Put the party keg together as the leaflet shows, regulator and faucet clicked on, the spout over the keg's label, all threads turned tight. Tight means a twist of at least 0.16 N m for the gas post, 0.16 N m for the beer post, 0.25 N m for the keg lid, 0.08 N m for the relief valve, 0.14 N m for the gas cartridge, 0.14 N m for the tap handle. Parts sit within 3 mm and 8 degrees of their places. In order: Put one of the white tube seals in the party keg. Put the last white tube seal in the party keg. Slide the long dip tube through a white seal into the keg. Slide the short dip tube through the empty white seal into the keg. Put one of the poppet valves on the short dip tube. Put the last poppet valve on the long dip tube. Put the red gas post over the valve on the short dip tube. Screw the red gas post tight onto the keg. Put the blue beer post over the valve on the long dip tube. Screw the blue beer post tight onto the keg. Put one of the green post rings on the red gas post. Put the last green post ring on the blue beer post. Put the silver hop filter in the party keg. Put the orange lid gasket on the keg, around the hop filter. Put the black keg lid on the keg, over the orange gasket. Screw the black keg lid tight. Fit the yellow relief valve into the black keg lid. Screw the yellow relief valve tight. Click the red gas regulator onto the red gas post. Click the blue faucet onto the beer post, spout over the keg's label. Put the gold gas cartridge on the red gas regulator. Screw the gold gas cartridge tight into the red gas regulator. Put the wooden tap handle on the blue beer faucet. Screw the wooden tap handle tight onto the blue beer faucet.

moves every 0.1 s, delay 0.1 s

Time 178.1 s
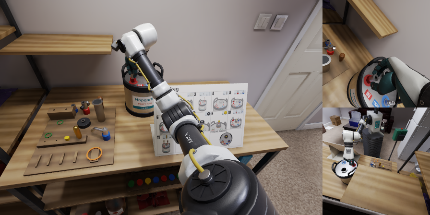C540 R473591416501600500434501575021t514528624i523564625m506564625r491540559l479540554e525587341 E444538

R500498499500448501500t501505500i501498501m500496501r499500507l500499505
R500497499500453502500m500496501
R501497499500458501500m500496500r500500504
R501497498500466501500t500501500i500499500m500499500
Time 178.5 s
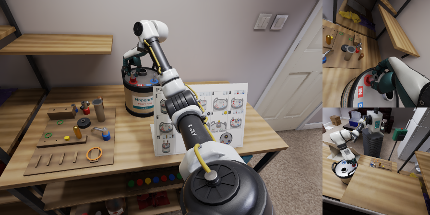C541 R473591416500600500402500522016t515531624i524563626m506561626r490540566l478539559e520577345 E444538

R500498497500479500500t500505499i499497499m500498499r500500499l500501499
R500498497500492500500t500509497i499495498m500496498r500500497l501500497
Rt500510497l501501497
Rt500511497i499495499m500495499r500500497
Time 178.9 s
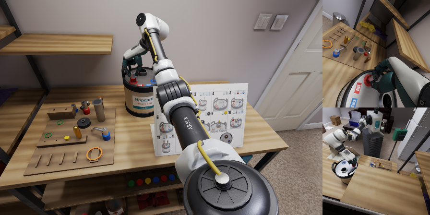C541 R473591416500600500400500503014t515532624i524562625m506560625r490540564l479539558e515571346 E444538

Ri499495499m500496499r500500497l501501498
Rl500500498
Rm500496498r500500497l500500498
R500498497
Rr500501497l500501498
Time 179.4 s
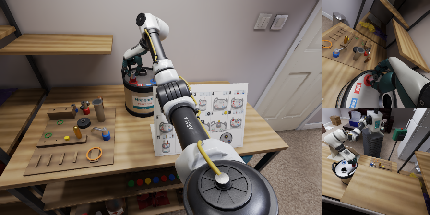C541 R473591416500600500400500504014t515532624i524561625m506560625r490540560l479540554e515571346 E444538

hold
hold
R501498497500514500500r500501498l500501498
R501498497500529500500
R501498497500538500500
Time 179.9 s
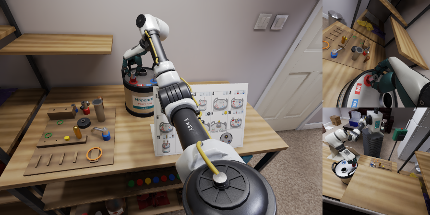C541 R473591416500600500401500514014t515532624i524561625m506560625r490541557l478541552e517573345 E444538

R500498497500544500500r499501499
R500498498500550500500
R499498498500555500500
R499498498500558500500
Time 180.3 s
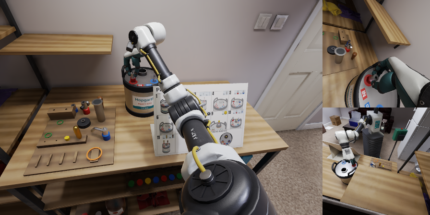C541 R473591415500600500426500568013t513533624i524561625m506561625r490542556l478542551e526584342 E444538

R499498498500559500500
R499498498500560500500t503510498m500494498r500501500
R500499498500561500500
R500499498500562499500
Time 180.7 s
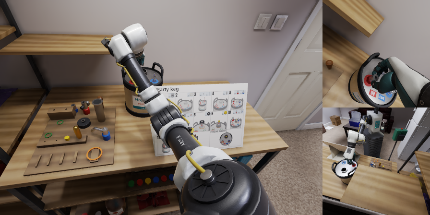C540 R473591416499600500495500600013t513532624i524561625m506561625r490543556l478542551e513591338 E444538

R499498498500560499500
R499498498499554499500t503511497
R499498498499549499500
R500498498500528499500t502505498i500498499m500497499
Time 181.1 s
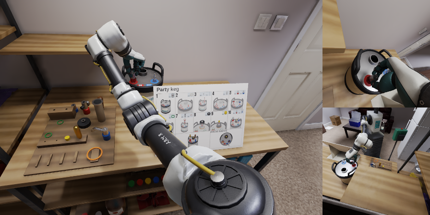C540 R473591416499600500565500576013t514532625i524561625m507561625r490543556l478542551e492585334 E444538

R500498498500496499500t499500500i500501500m500499500
R501499498500468500500t500497500i500502500m500502500
R501498498500452500500t500496500i500504500m500504500
R501499498500443500500t500496500i500504500m500505500
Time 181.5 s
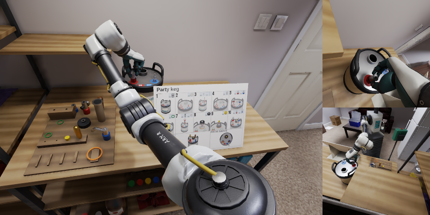C540 R473591416500600500558500581017t514530625i524563626m507562626r490543556l478542551e490583334 E444538

R500498498500440500500
R501497497500439500500t501498500i500501500r500498503l500499504
R501497497500439500500t501500500r500497504l500499503
R501497498500439500500r500498506l501498506
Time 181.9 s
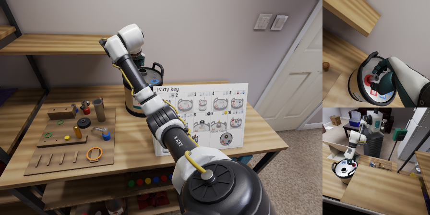C540 R473592415501600500484500599024t514527625i524566625m507566626r490542558l478541553e510592337 E444538

R500498499499441501500l500499503
R500497499499443501500l500500503
R500497499499446502500t500506500i500495500m500494500r500500504l501500503
R501497499500451502500
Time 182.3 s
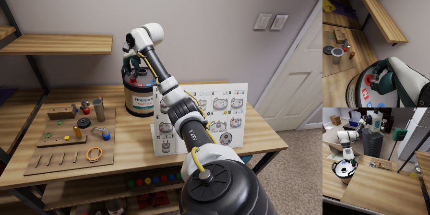C540 R473592415501600500419501559024t515528625i524566625m507566626r490540563l478540557e526585342 E444538

R501497500500457501500t500506500i500495500m500494500l501499502
R501498499500466500500t501502499i499499500m500498499
R500498498500492500500t501506498i499498499m499497498r500500499l500500499
R501498497500519500500t500509497i499497499m500497498r500500497l501500497
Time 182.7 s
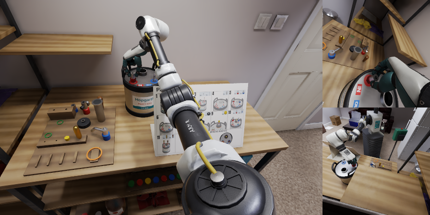C541 R473592416500600500401500511016t516531625i524562626m507562626r490540566l479539560e518575345 E444538

R501498497500537500500t499505498i500499499m500499499
R501497497500545500500r500500497l501500497
R500498498501552500500t501505498i500498499m500496498r500500497
R499498498501556500500t502506499i499497499l500500498
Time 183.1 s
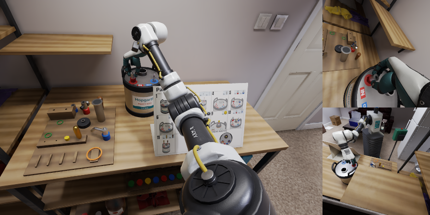C541 R473592415501600500417501556015t514533624i524562625m507563626r490540562l479539556e526582343 E444538

R499498498500558501500i499496499m499495498r500500497l500500498
R499498498500560501500t502508498i499496499m499495498l500500498
R499498498500560500500r500501497l500501498
R499498498500561499500l500501498
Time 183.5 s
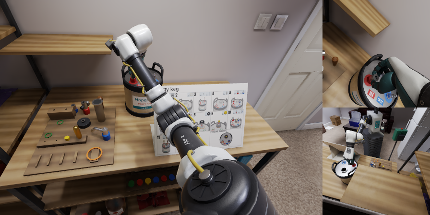C540 R473592415499600500480500598014t515533624i524562625m506562625r490540559l479539554e518591339 E444538

R500498498499562499500r500501498
R500498498499559499500
R500498498500553499500t501508498i499496499r500501499l500501499
R500498498500547499500t501507498m500496499
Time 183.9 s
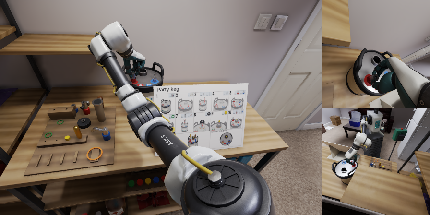C540 R473592415499600500555501584014t515533624i524562625m506562625r490541557l478540552e495587335 E444538

R500497498500522499500t500503499i500498499m500498499
R501497498500490499500t500499500i500501500m500501500r500499500l500499501
R501498498500464500500t500497500i500503500m500502500
R502498498500450500500m500503500
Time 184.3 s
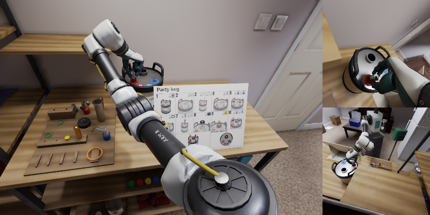C541 R473592415500600500568500574016t515532624i524563625m506563625r490541557l478541552e488580334 E444538

R501498498500443500500m500502500
R501498498501439500500t500499500r500500502l501500501
R500497498500439501500t500498500m500501500r500500504l500500503
R500497498500439501500r500499504
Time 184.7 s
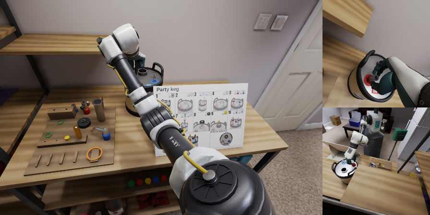C540 R473592415501600500500500600020t515530624i524565625m506565625r490540558l478540553e505591336 E444538

R500497498500440501500i500501500r500500506
R500498498500441501500l501500502
R501497499500443501500
R500497499500447501500t501504500i500496500m500495500r500500502l501499504
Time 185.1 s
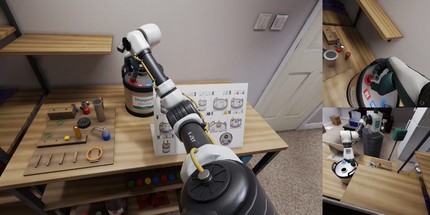C540 R473592415501600500429501571022t514528624i524566625m506566625r490540564l478540556e525587341 E444538

R500497500500452501500
R500498499500456501500i500496500
R500498498500470501500t500500501i500496500m501500500
R500498497500498500500t500502499i500499499m500499499
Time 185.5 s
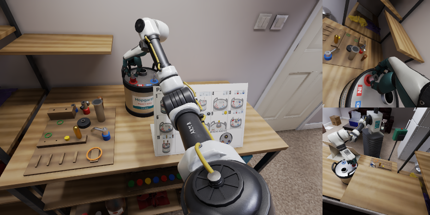C541 R473592416500600500401500516016t516531624i524562625m506561625r490540566l479539559e521577345 E444538

R501498498500524500500t500508498i499498499m500497499r500500498l500500498
R502498497500540500500r500500497l501500497
R501498497500547500500t501506499i500499500
R500498497500552500500i500498499m500496498r500500497l501500497
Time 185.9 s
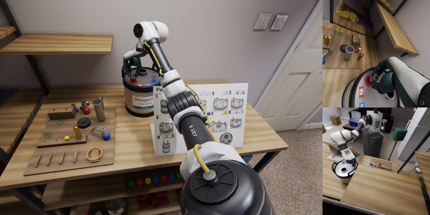C541 R473592415500600500411500545014t514533624i523562625m506562626r491540564l479539557e524580344 E444538

R499498498500556500500t501505499i500496499m500495498r500500497
R499498498500559501500t501506498i499496499m500494498l500500498
R499498498500560500500t502508498i499495499m500493498r499500497l500500498
R499498498500561500500l500500498
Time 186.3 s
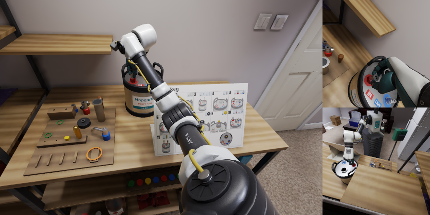C541 R473592415499600500464500593014t514533624i524561625m506562625r491540561l479539555e522589340 E444538

R499498498500562499500r500501497l500501498
R500498497500562499500r500501498l500501498
R499498497500558499500
R499498497499552499500
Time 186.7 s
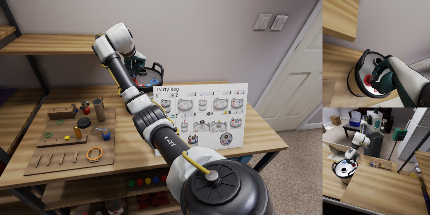C540 R473592415499600500542500591014t515532624i524561625m507561625r490540558l479540552e499590335 E444538

R500498497499545499500m499495498r500501499l500501499
R500498497499530499500
R500498497500515499500
Rr499501499l500501500
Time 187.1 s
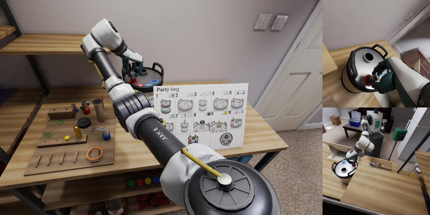C541 R473592415500600500582500558013t515533624i524561625m506561625r490541557l478541551e486577334 E444538

hold
hold
R500498498499483500500t500505499i500498500m500497499
R500498498499466500500t500501500i500499500m500499500r501500500
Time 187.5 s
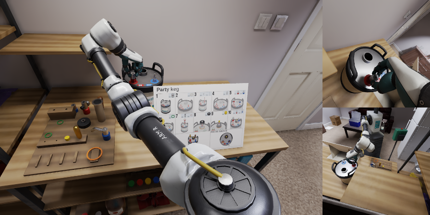C541 R473592415500600500582500557013t515533624i524561625m506561625r490542556l478542551e485575334 E444538

R501498498500453500500t500498500i500502500m500502500
R501498498500447500500t499496500i500503500m500504500
R501498498500442500500
R501498499500440500500
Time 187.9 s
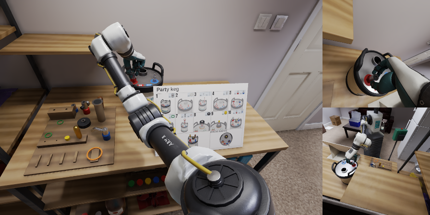C540 R473592415501600500533500594019t515530624i524564626m506564626r491542556l478542551e496588335 E444538

R501497499500440501500t500499500m500502500r499500503l500499501
R501497498500440501500r499499504l501498505
R501497498500439501500r500497505l500499503
R500497498500442501500t500499500r500499506l501498505
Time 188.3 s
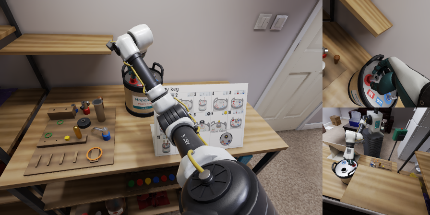C540 R473592415501600500455500589022t515529624i524565626m506566626r490541559l478540554e518591339 E444538

R500497499499445501500t500502500i500497500m501497500r500500506l500499505
R500497500499449501500t500505500i500494500m501494500
R501497501500455501500
R501498500500459501500t500504500m500495499
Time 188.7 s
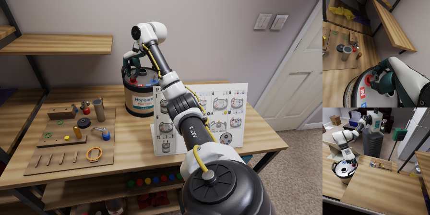C541 R473592415501600500408501538016t515531624i524561626m507563626r490540566l478539559e525582343 E444538

R501498498500476501500t500503499i499498499m500498499
R501498497500503500500t500507498i499495498m499497498r500500498l501500498
R501498497501527500500t500509497r500500497
R501498497501540500500t500510498i499494499m500497499l501501497
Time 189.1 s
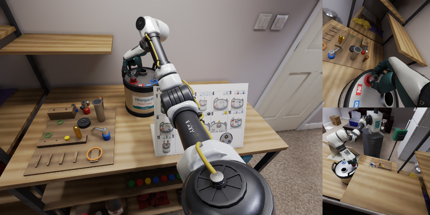C541 R473592415500600500402500520014t515531624i524560625m506561625r490541565l479539559e519575345 E444538

R500498497500548500500t501507498i499495499r500500497
R500498498500553500500m500496499r500500497l501500498
R499498498500557501500t503507498i499494498m500494498l500500498
R500498498500559501500t503509498i499493498r500500497l500500498
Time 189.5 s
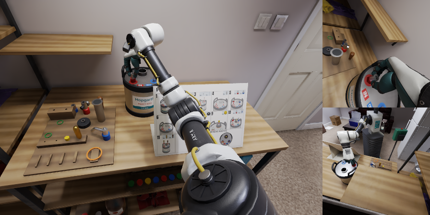C541 R473592415501600500433500574014t514532624i524560626m506562626r490540562l479540556e526585342 E444538

R500498498500559500500l500500498
R499498498500560499500r500501497l500501498
R499498498500562499500t502510497i498494498r500501497l500501498
R499498497500563499500
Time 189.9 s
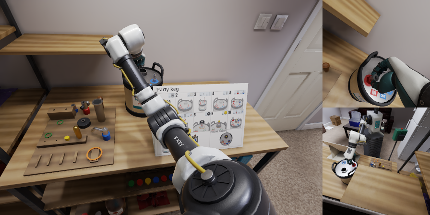C540 R473592416499600500504500600013t514532624i525560626m507561625r490541559l479541553e510592337 E444538

R500498497500558499500
R500498498499551499500t503510497r500501499l500501498
R500498498499541499500t502507498i499495498m499496498l500501499
R500498497500512500500t501503500i500498500m500499500l501500500
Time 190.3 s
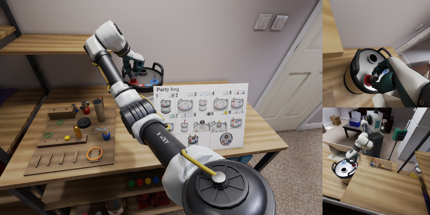C541 R473592416500600500570500571013t515532624i524560626m507561626r490542557l478542551e490583334 E444538

R500498497500481500500t500499500i500501500m500501500r500499501l500499501
R501498498500458500500t500497500i500503500m501503500
R501498498500447500500t499495500i500504500m500505500
R501498498500441500500
